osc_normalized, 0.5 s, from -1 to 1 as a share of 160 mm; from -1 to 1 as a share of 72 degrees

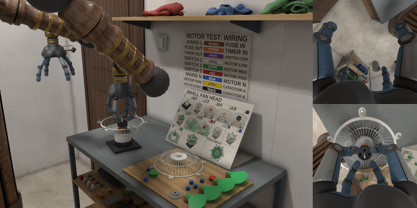R 612 87 162, 0 1 -100, 35 -94 0, 52, tips 0 -36 178, 36 0 179, 0 36 178, -36 0 178. L 561 562 324, 0 0 -100, 0 -100 0, 195, tips 0 110 179, 110 0 179, 0 -110 179, -110 0 179. Base. Camera -330 -930 634, 73 62 -28, 64 -77 -1

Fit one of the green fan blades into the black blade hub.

[0.001, 0.003, 0.073, 0.000, 0.000, 0.000, 0.37, 0.000, -0.016, 0.000, 0.016, 0.000, -0.001, 0.000, 0.015, -0.001, -0.021, 0.000, -0.001, 0.000, 0.000, 0.000, 0.000, 0.000, 0.000, -1.00, 0.000, 0.000, 0.000, 0.000, 0.000, 0.000, 0.000, 0.000, 0.000, 0.000, 0.000, 0.000, 0.000, 0.000, 0.000]
